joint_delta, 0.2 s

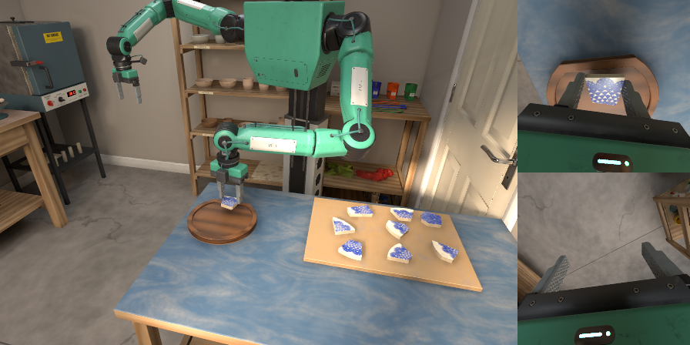R joints 5 104 -24 110 97 -67 15, 421 -573 239, 0 0 -100, 0 100 0, 110. L joints 46 22 -65 91 50 -95 63, 560 76 52, -1 0 -100, -8 100 0, 56. Torso joints 801. Base. Camera 1214 635 611, -72 -50 -48, -56 83 -1

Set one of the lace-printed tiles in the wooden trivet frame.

R500501500501500500501500 L496486508488488499546494 B500500500
